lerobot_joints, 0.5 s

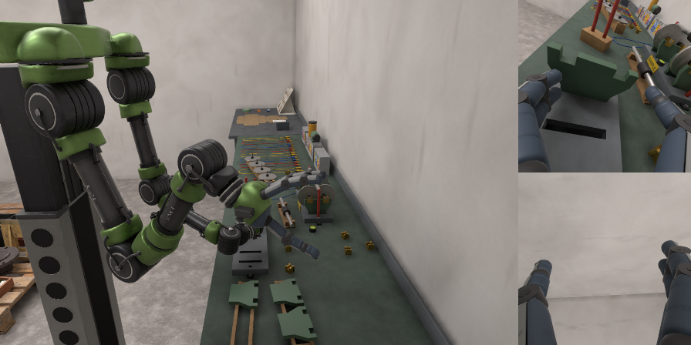R joints 25 15 132 0 -98 0, 602 -462 1311, 91 -42 -2, 2 -1 100, 126, tips 0 -75 146, 12 74 147, -12 74 147. L joints -33 4 73 -90 -81 -143, 487 224 939, 7 96 -28, 96 1 27, 100, tips 0 59 146, 12 -58 147, -12 -60 147. Torso joints 731. Base. Camera 507 -1017 1600, 0 94 -35, 100 -1 -2
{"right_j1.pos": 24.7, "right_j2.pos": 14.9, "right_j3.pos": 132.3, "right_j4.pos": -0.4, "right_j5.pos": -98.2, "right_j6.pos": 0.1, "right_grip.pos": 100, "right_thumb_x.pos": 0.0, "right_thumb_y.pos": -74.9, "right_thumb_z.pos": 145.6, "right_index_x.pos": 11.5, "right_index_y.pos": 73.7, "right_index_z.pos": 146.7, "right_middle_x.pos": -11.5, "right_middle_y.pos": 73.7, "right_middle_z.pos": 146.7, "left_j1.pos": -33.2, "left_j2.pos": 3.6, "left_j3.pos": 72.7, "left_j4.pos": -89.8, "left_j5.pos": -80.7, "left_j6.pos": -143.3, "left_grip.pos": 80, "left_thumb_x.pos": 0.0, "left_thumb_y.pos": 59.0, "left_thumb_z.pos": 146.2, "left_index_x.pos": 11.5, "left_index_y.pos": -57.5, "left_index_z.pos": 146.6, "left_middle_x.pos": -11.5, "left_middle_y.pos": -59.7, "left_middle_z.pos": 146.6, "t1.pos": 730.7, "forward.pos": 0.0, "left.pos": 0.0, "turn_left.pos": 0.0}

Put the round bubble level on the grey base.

{"right_j1.pos": 24.7, "right_j2.pos": 14.9, "right_j3.pos": 132.2, "right_j4.pos": -0.4, "right_j5.pos": -98.2, "right_j6.pos": 0.1, "right_grip.pos": 100, "right_thumb_x.pos": 0.0, "right_thumb_y.pos": -74.8, "right_thumb_z.pos": 145.6, "right_index_x.pos": 11.5, "right_index_y.pos": 73.6, "right_index_z.pos": 146.8, "right_middle_x.pos": -11.5, "right_middle_y.pos": 73.6, "right_middle_z.pos": 146.8, "left_j1.pos": -15.8, "left_j2.pos": 16.2, "left_j3.pos": 87.7, "left_j4.pos": -54.0, "left_j5.pos": -74.4, "left_j6.pos": -154.1, "left_grip.pos": 48, "left_thumb_x.pos": 0.0, "left_thumb_y.pos": 38.5, "left_thumb_z.pos": 145.4, "left_index_x.pos": 11.5, "left_index_y.pos": -35.5, "left_index_z.pos": 146.6, "left_middle_x.pos": -11.5, "left_middle_y.pos": -37.4, "left_middle_z.pos": 146.5, "t1.pos": 730.8, "forward.pos": 0.0, "left.pos": 0.1, "turn_left.pos": 0.0}
